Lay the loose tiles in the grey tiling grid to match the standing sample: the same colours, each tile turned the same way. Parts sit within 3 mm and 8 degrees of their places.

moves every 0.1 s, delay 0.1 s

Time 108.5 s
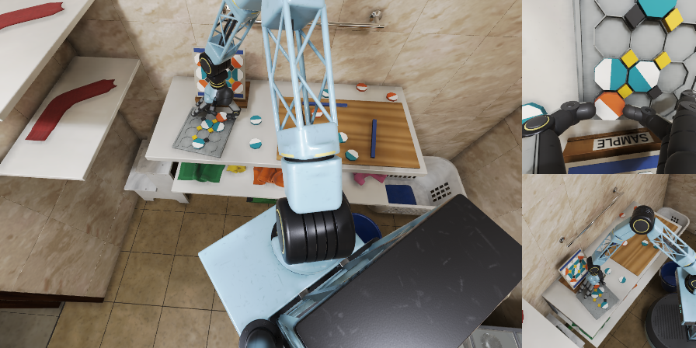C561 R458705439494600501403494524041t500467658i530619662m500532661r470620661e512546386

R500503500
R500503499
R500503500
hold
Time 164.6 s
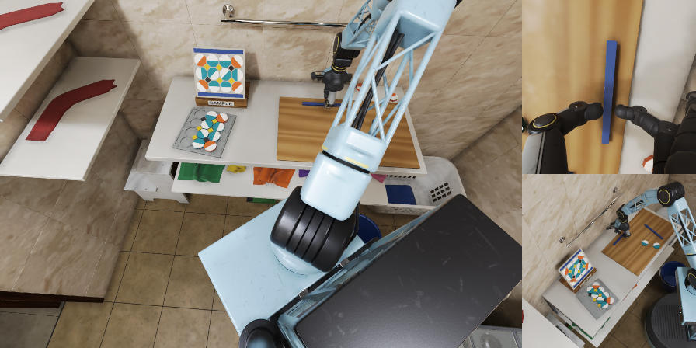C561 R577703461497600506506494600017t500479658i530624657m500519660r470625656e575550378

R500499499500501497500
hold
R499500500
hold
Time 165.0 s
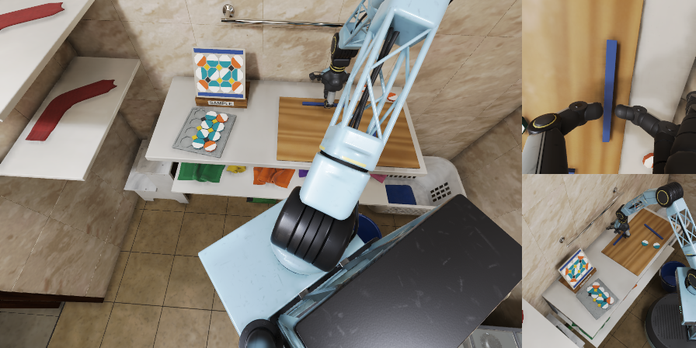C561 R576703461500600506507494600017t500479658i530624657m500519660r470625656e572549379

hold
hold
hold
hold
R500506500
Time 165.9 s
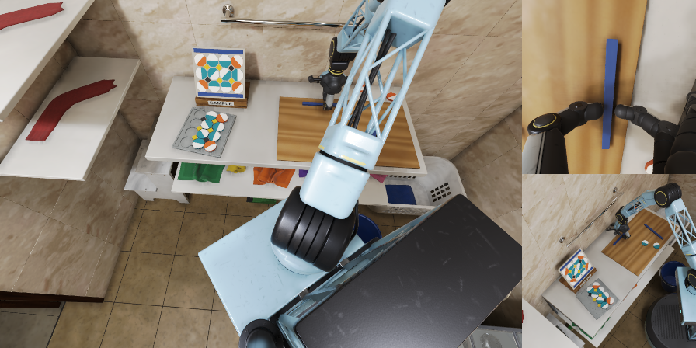C561 R576708461500600506507494600017t500479658i530624657m500519660r470625656e572551380

hold
Rt500504500m500495500
Rt500499500m500495500
Rt500500499m500498499r500499501
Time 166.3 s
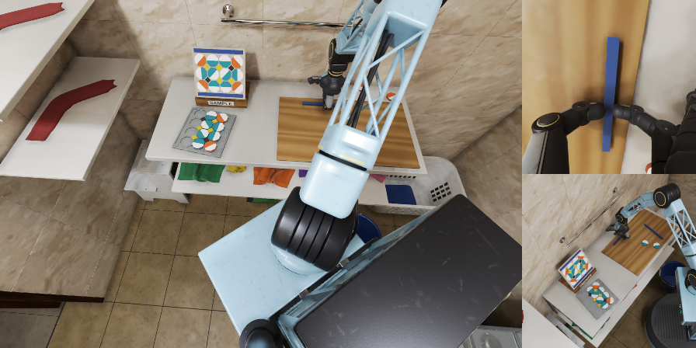C561 R576709461501600506507494600009t500483659i530624657m500515661r470625656e571552381

Rt500502498i500495504m500496497r500495505
Ri500493506m500497498r500493506
Rt500503498i500492506m500496498r500493506
Ri500492506r500493506
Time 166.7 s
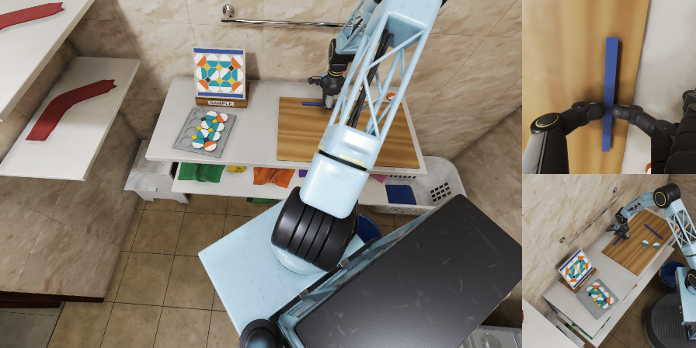C561 R576709461501600506507494600009t500482658i530619661m500514660r470620661e571552381

R500499500i500492506r500493505
R500498500i500494504
R500497500i500493504
Rt500503499i500494504r500496503
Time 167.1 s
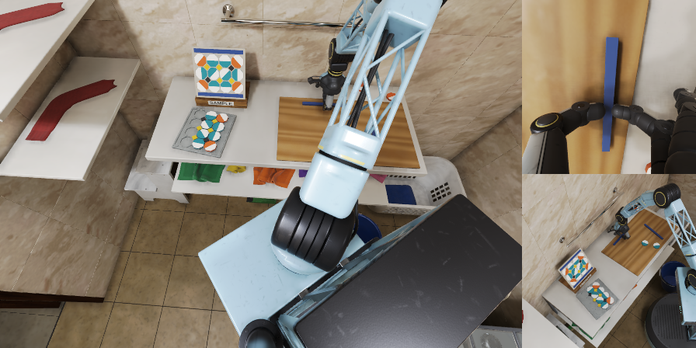C561 R576708461501600506507494600009t500482658i530610668m500514660r470612667e571552381

Rr500495503
hold
hold
R500498499r500499500
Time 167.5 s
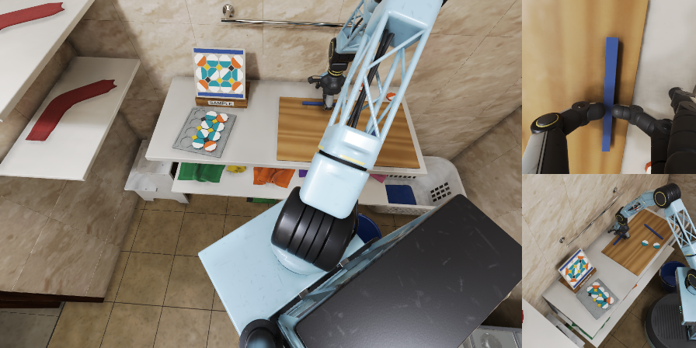C561 R576708461501600506507494600008t500482658i530606671m500514660r470607670e571552381

R499496499t500502499i500501499r500501500
R495492498500498500500i500503498m500497498r500502499
R489489495500495500500i500504498r500503498
R479485490500490500500i500504498r500503498
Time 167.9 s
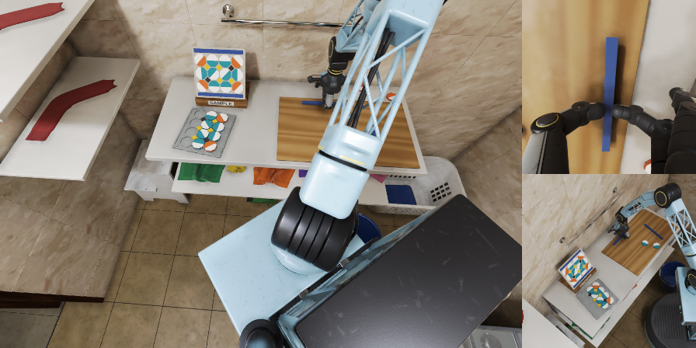C561 R575706460501600506505494600008t500482658i530607670m500514660r470608670e571550380

R469483484500485500500i500503498r500503498
R455479480500479500500i500502498r500503498
R445478476500475500500i500502498m500497499e488476483
R440476475500473501500
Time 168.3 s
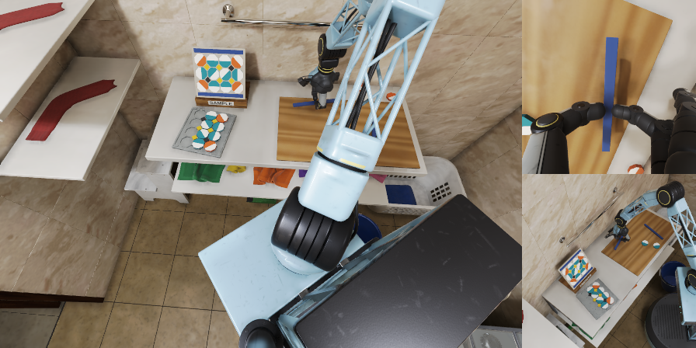C561 R560699454500600507481493598008t500482658i530611667m500514660r470611667e567543375

R440477475500473501500i500502499r500501499
R438483477499472501500r500501499
R437491479499472500500
R438497480499473500500
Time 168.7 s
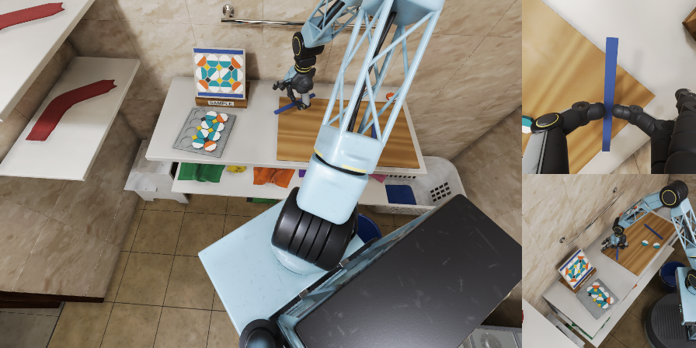C561 R535691444497600506444493583008t500482658i530613666m500514660r470613666e560533369

R437499481500473501500
R436500482500472501500e487502507
R437500484499473501500
R437500485499475501500
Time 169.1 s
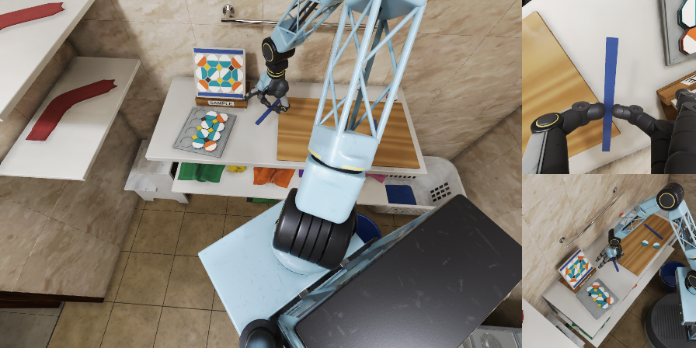C561 R509690436495600505416493554008t500482658i530613666m500514660r470613666e552532370

R436500486500478501500
R435500487500483501500
R435500490500488501500
R435500492500493500500e466508512
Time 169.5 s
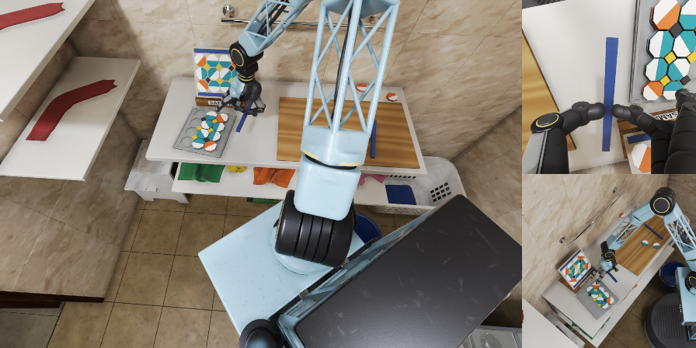C561 R482690431493600503404493529008t500482658i530613666m500514660r470613666e542534375

R434502492500496500500e462510512
R434508493e458513513
R435516495
R435520497
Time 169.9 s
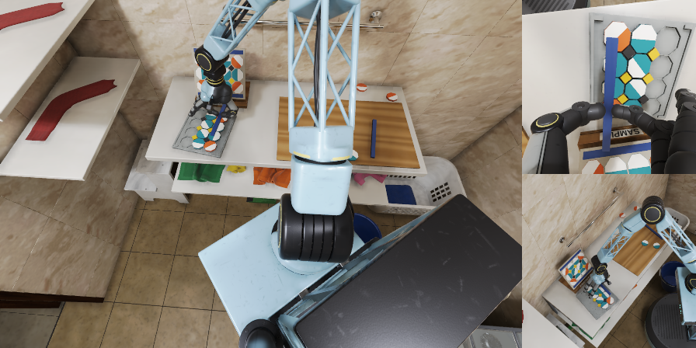C561 R455693428493600502403493524008t500482658i530613666m500514660r470613666e526538380

R436520499
R440517500
R448515501
R460511501
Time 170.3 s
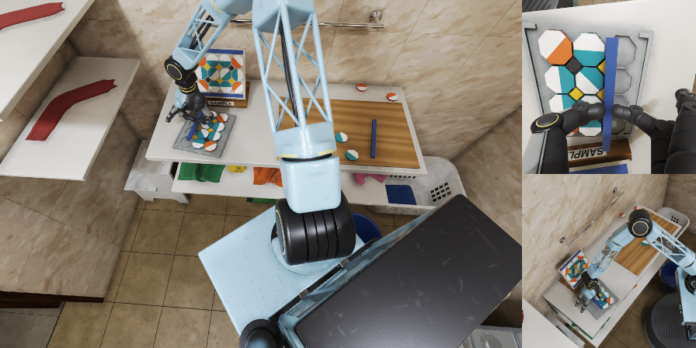C561 R430701427493600501403493524008t500482658i530613666m500514660r470613666e507548386

R471508501e482514505
R483504501
R492503501
R497500501
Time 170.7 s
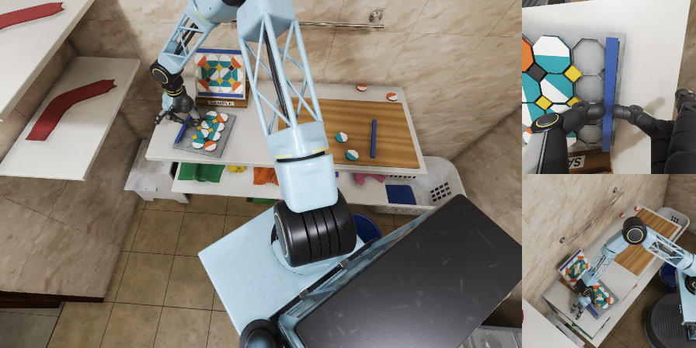C561 R419704428493600502403493524008t500482658i530613666m500514660r470613666e498554389

R499500500
hold
hold
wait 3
R501501501
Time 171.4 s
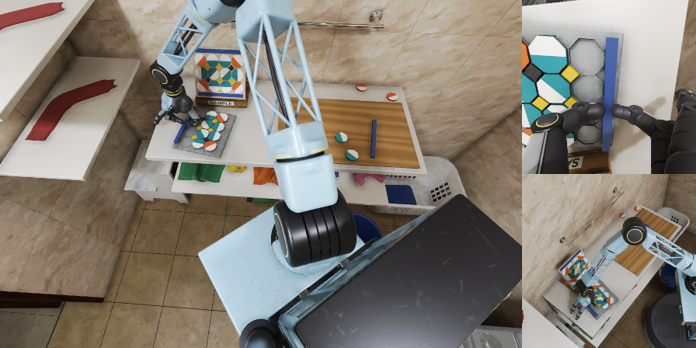C561 R418704428493600502403493524008t500482658i530613666m500514660r470613666e497555389

R501503501500501500500
R501505501
R500505500
R501504500
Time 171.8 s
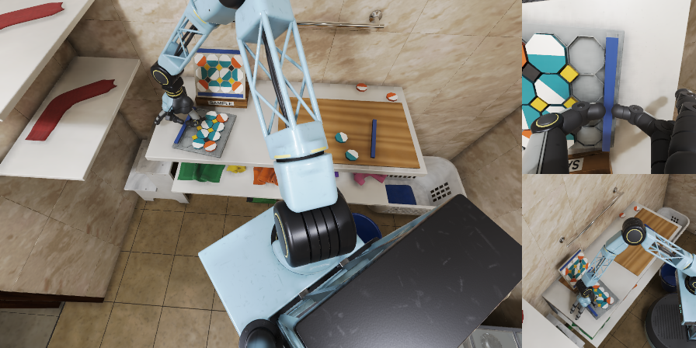C561 R418705428493600502403493525008t500482658i530613666m500514660r470613666e497555389

R501504500
R500503500
hold
hold
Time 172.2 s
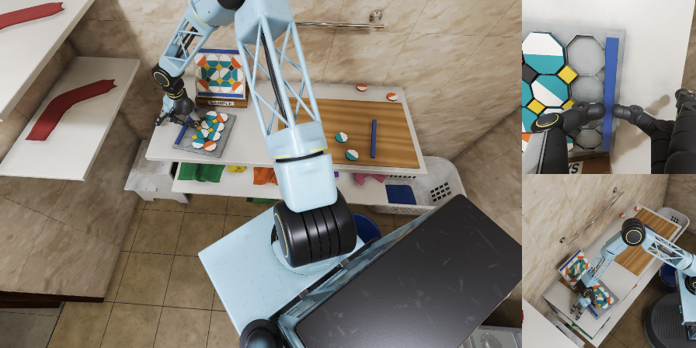C561 R418707428493600502403493524008t500482658i530613666m500514661r470613666e496556390

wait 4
R500501500t500501500m500498499
Rt500500501m500499500
R500500500t500499500m500501500
R500496500
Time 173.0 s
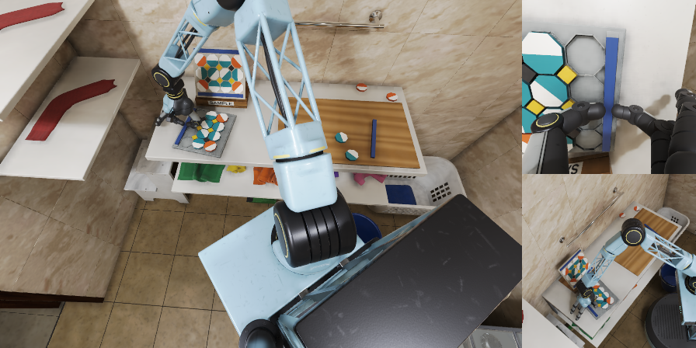C561 R418707428493600502403493524008t500482659i530613666m500514661r470613666e496557390

R501493500t500498500i500501499m500503500r500501499
R501489500t500499500i500506495m500502500r500506495
R506486499500501500500t500496499i500509493m500504499r500509494
R512483499500502500500t500493499i500508494m500507499r500508494
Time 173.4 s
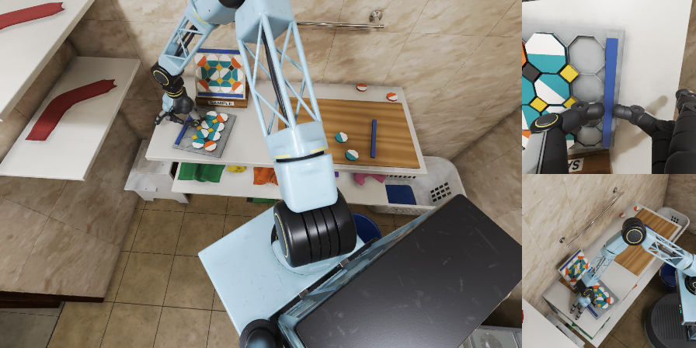C561 R419705429493600502403492524012t500481659i530615665m500516661r470614665e497555389

R524482498500505500500t500490500i500506496m500510500r500506496
R536483496499507499500t500489500m500511500
R551488495499510499500t500488500i500501499m500511500r500502498
R562493494500512500500i500501499m500509500e534476487
